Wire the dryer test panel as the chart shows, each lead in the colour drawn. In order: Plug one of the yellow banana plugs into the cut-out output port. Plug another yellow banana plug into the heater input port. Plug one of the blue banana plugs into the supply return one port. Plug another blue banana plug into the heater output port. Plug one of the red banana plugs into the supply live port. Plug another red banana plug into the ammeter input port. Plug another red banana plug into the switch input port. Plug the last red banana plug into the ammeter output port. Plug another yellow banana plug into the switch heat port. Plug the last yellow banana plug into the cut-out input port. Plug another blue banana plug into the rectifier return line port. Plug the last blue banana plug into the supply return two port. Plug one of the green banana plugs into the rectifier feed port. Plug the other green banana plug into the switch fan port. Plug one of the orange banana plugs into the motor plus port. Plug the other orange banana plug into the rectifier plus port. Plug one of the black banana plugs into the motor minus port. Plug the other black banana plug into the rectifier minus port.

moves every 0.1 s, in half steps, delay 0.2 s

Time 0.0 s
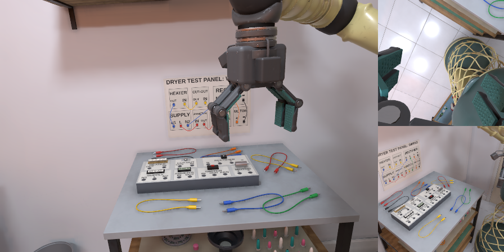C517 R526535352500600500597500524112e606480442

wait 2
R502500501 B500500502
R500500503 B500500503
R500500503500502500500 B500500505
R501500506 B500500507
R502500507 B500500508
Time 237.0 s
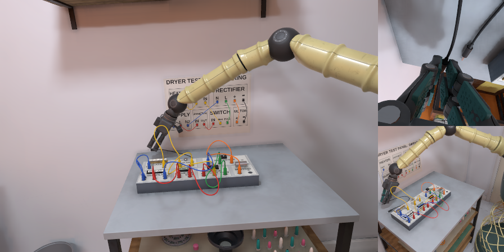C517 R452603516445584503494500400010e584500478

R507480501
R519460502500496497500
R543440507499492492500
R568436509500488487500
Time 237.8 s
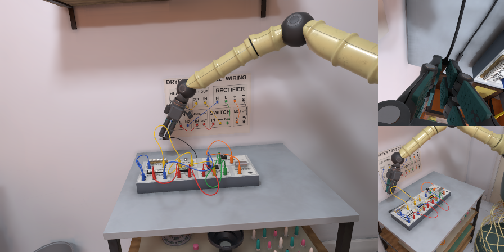C517 R473590518455589499504500400010e601486482

R620502507502472481500
R621490503502468481500
R620482502504462483500e582480520
R614476502505456481500e580484519
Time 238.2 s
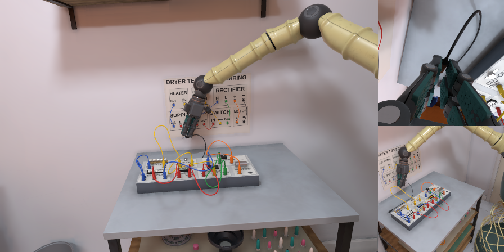C517 R499590520467594493523501403010e618480487

R611470503507452482500
R608462500505450484500
R607460499507450485500
R607462502510450485500e577478498
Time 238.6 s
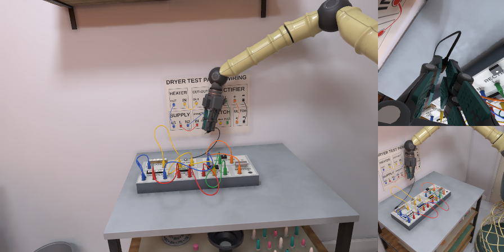C517 R523583521481597488555501416010e636475489

R608464500511452486500e579478495
R607464499513452487500e583478490
R607460499512450489500e587478488
R605460501513450490500e591482486
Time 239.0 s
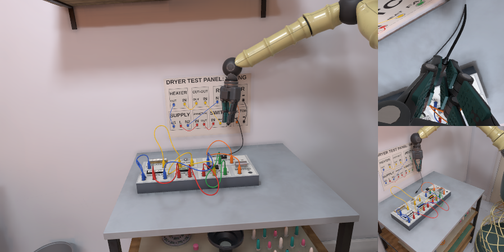C517 R546575521492599492581502441010e655470488

R607460502515450491500e599486483
R608460500515452491500e606492481
R608458500516452493500e614500480
R607460502517450495500
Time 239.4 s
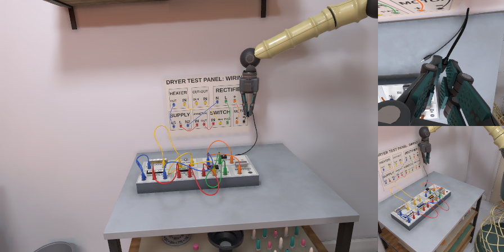C517 R569567521499600502597502474010e677467485

R604466499515450497500
R593472493515452497500e620534476
R569482479516452500500e606542481
R545492464516452500500e592562495
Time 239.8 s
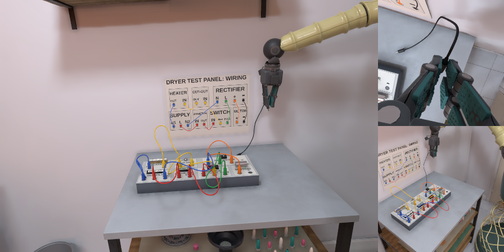C517 R591559521497599513599502511010e705472479

R514506447516450503500e571586514
R486518435515450504500e547598528
R464528424513454506500e519588534
R449534414512454507500e497548526
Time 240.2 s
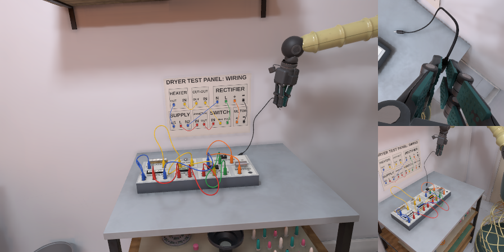C517 R595560510488597522589500546010e720489481

R439536410511452512500e482512516
R435536406510452513500e473496514
R436538407508452512500e467492515
R438538408507450513500e462494515
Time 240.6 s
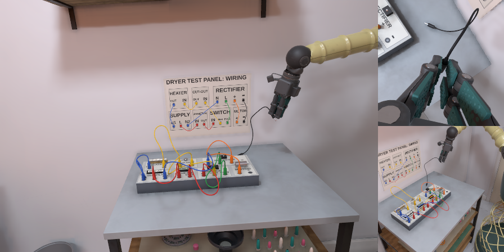C517 R583568491474593525567499574010e716493486

R437536410506450515500e459496518
R437538413505452517500
R436544414502452517500
R434550416502452517500
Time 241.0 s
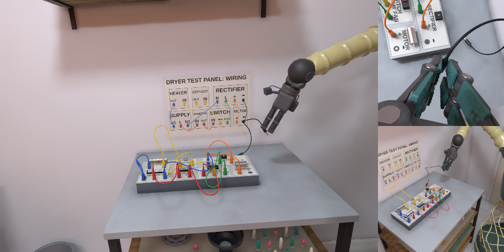C517 R570576472457589518537499593010e706491490

R443558428503456515500e427496523
R454570442500462513500
R469572462500474510500
R480564481499484507500
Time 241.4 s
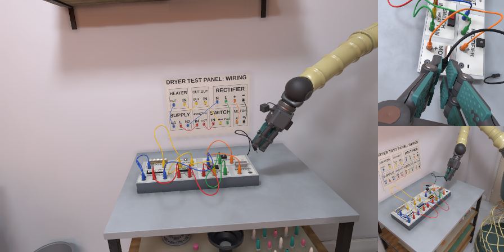C517 R557589456446584503506500600010e690490495

R485548490
R487532497499498502500
R492516501
hold
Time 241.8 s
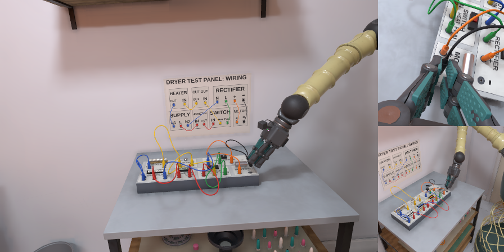C517 R554600453443582499498500600010e682496499

R500500500
hold
hold
R496502502
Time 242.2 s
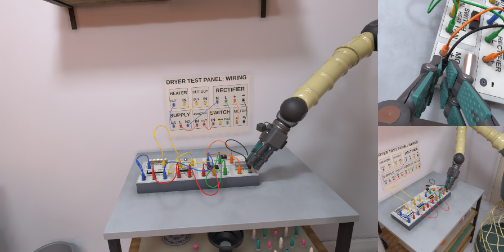C517 R553601454443582499498500600010e682496500

R493504502
R494506501
R496504499
R497502500
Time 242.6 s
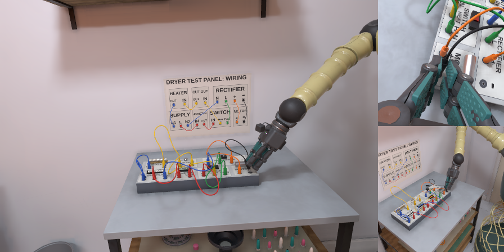C517 R552602454443582499498500600010e681497500

R497504500
R498506499
R500506500
R500506500
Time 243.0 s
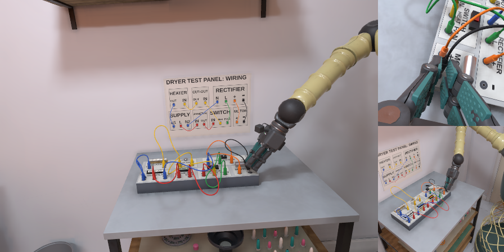C517 R552602454442582499498500600010e680497500

hold
R500502500
hold
hold
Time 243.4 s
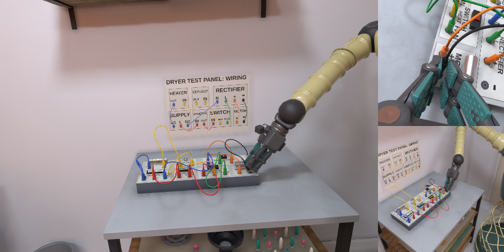C517 R552603454442582499498500600010e680498500

R503498500501500486500
R507496501501500473500
R507494498501500467500
R508494499501500467500
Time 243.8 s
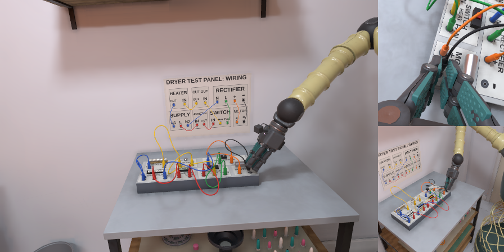C517 R552602454450587499498500600010e674489498

R510494500501500467500e439444474
R509494502501500467500
R506496499501500467500
R504496498502500468500
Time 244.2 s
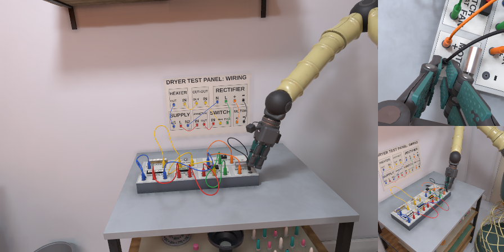C517 R554601454472596499498501600010e662477492

R501494498502500468500
R498494499501500467500
R496496499501500467500
R496496499501500470500e436496490
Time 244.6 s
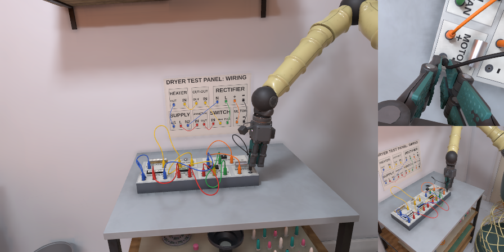C517 R555599454496600500498500600010e648471488

R497504497501500480500
R500510500
R501514498
R501516498
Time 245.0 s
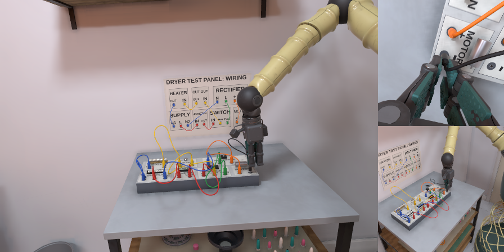C517 R554600454510599500498500600010e639471487

R501518498
R500520500
hold
hold
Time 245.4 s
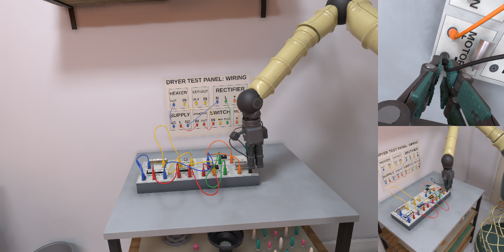C517 R554601454510599500498500600010e638471487

R500508500
R502502501500500500515
hold
R500500500
hold
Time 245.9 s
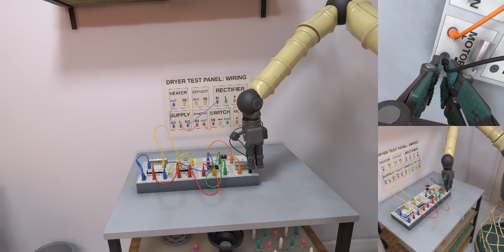C517 R554602454510600500498500600024e638471487

R498496499
R500478500
R502456504500496500505e527488496
R500426513501478496500e538484495
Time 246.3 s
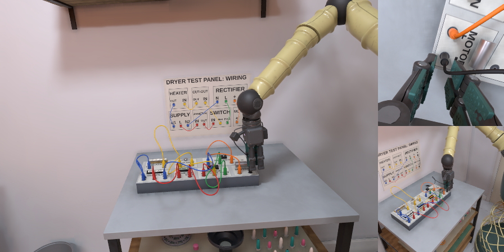C517 R554601454510599500498500600025e639470487

R496406527502460491504e538482492
R493418546502446488500e529490496
R494444562503436487500e516500503
R496468569506434487500e508506506
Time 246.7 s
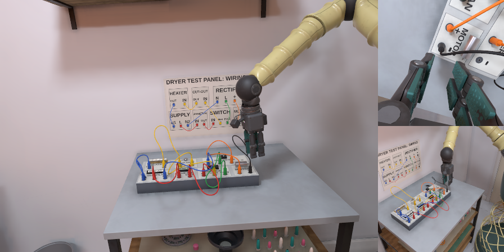C517 R554584458513599503477500597033e647467486

R495480573509434489500e505508507
R495488576510434490500e506512508
R494494577512432489500e508512509
R493502575512432492500e512514510
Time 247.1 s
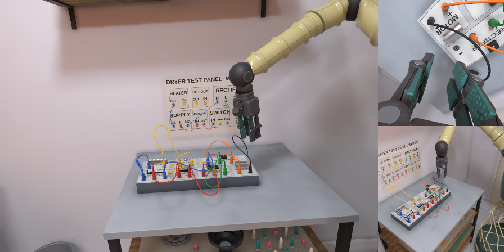C517 R553578473517597515434500575033e649469487

R496510571513434493500e520514511
R497518567515434497500e524518512
R494528562515434497500e527524517
R492544558514432499500e528532520
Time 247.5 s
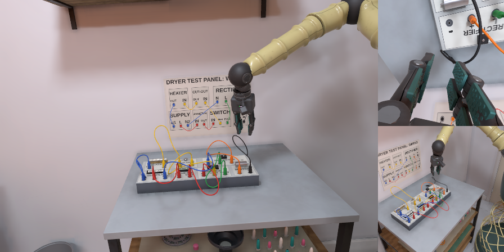C517 R552579489511595531406500535033e653473490

R490558554514432501500e529540524
R493576546516434503500e531550528
R497588539515440504500e529552528
R498578524510454503500e521550525
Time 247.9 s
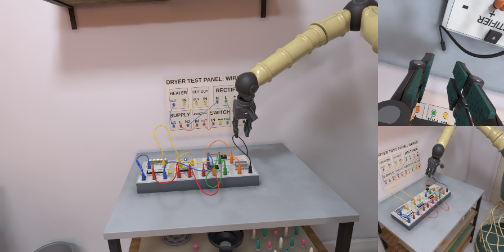C517 R550589502494591542401500486033e659481495

R499552514506468502500e517534517
R499526507503484503500
hold
hold
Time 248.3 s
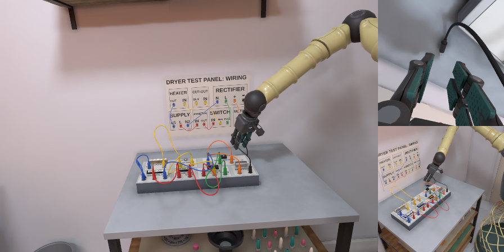C517 R550603507480588543410500457033e662488498

hold
R502516501496500499497
R502532504493500497492
R502542507493500497500
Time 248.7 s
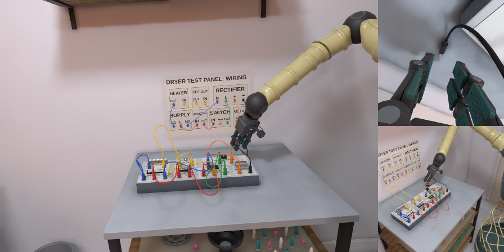C517 R550604507479588542410499457033e662489499

R503544505491498495500e491524511
R503536503
R499526502
R500520497
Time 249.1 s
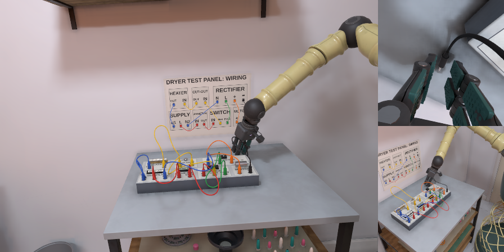C517 R551613508482591537410500456025e660493501

R500516497500500500500
R501510498
R501510498497500500490
R501510498497500500490
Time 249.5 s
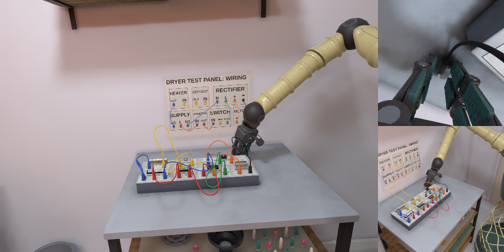C517 R550616508482591537410500456025e658494501

R501510498500500500490
R497510497502500501483
hold
hold
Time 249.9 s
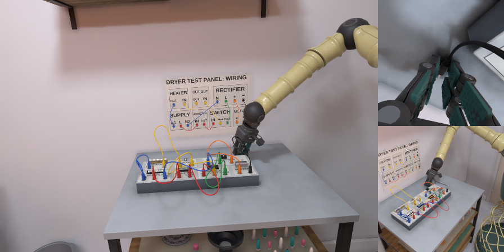C517 R551616508482591537410500456010e658494501

R500506500
R500496500
R501480498e513494497
R501458498e521486494
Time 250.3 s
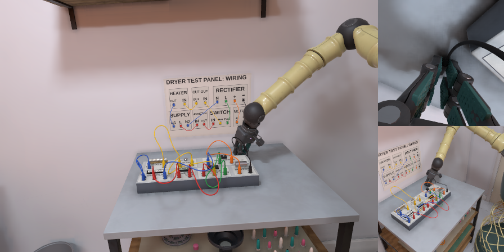C517 R550616508482591537410500456010e658494501

R501446498e523478490
R500452500
R500466500
R500482500
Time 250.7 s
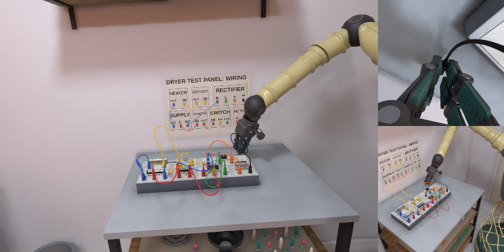C517 R551606508481591537410499456010e663490499

hold
hold
hold
hold
R498480496493504497500
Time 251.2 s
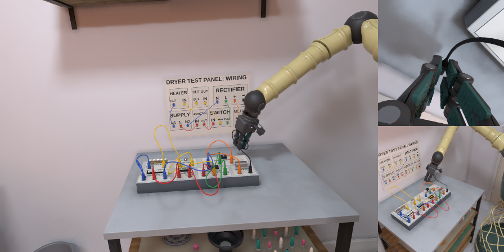C517 R551604508481591537410500456010e664489499

R496458489485508493500e503484493
R492434481473512489500e502480491
R493420474466516485500e498480490
R491420464459518484500e492486494
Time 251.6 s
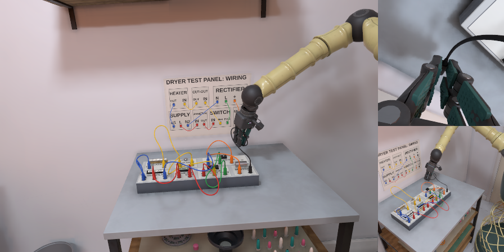C517 R550596506487595528408499461010e664486497

R491432457456518485500e488498498
R493452458459516487500
R495472462463514488500
R497488472474510491500
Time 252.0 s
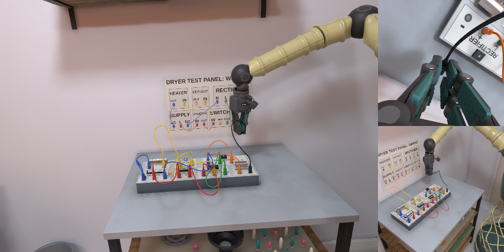C517 R549581498499600499404499473010e663484496

R498496480483508496500
R500498482484508497500
R500502477483508496500
R498510467471512494500
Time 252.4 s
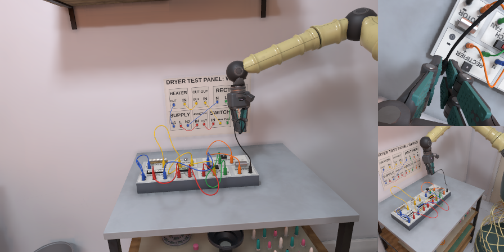C517 R548580493503598483402499480010e661486498

R497520459461516494500
R496546461457518496500
R497568466458518497500e496576530
R499572473467514499500
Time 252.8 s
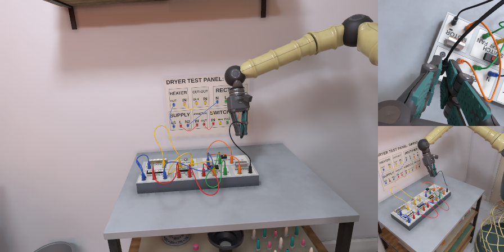C517 R548585485503591458400500491010e660494501

R500562477479508501500
R502548478490504500500
R501532486
R501516493
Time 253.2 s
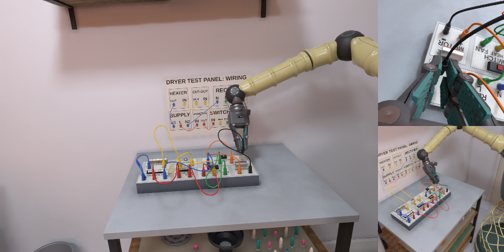C517 R548598480501582443400500498010e658506505

hold
hold
hold
hold
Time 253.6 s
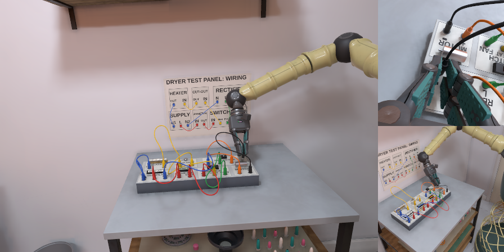C517 R548601479501582443400500498010e658506505

hold
R501502496
R501506493
R501506493
R501504496
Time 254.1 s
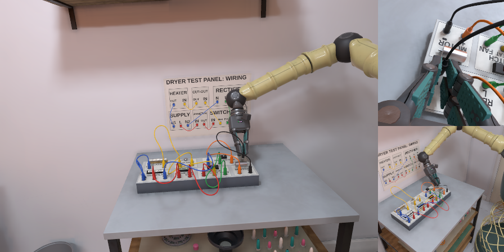C517 R548601479501582443400500498010e658506505

R500504497
R500504497
R498504499
R500504500
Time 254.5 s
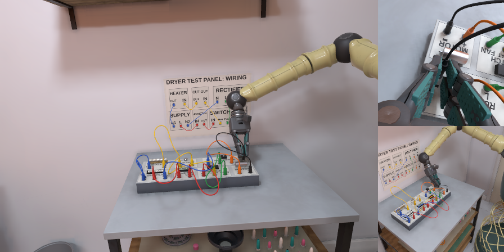C517 R548602478501582443400500498010e658507506

hold
hold
R499500504513500500500
R501496508526500500500
R501494508533500501500
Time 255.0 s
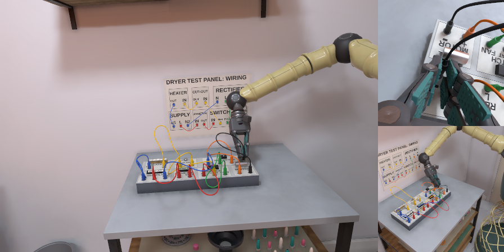C517 R548602478501582443400500498010e658506505

R501494508534500502500
R501494508534500499500
R501494508534500499500e488452480
R498494506533500501500
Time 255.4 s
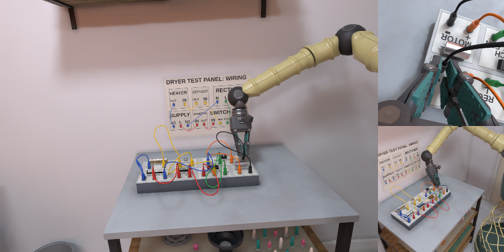C517 R548601480500593464400499498010e657495501

R499492504533500501500
R500492500531500500500
R500494497531500500500
R501494496533500501500
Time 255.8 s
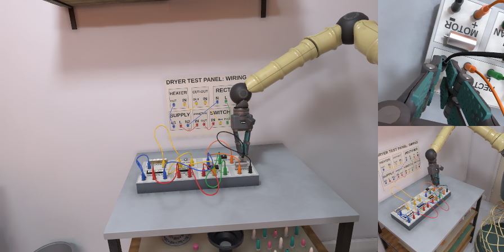C517 R548600481500599487400499498010e653484496

R501494496530500501500
R501500496518500500500
R500508497
R500514500
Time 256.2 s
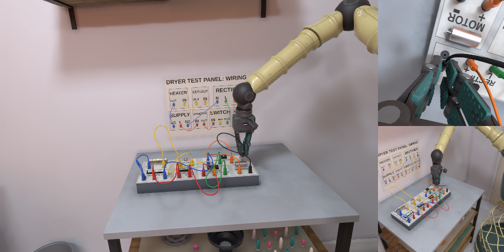C517 R548599481499600509400499498010e647474490

R500514500
R500512497e497512507
R498512499
hold
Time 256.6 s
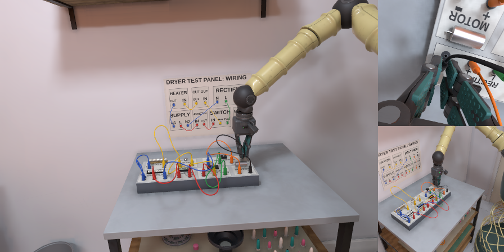C517 R549601480500599510400500498010e646475491

R499506502
hold
hold
hold
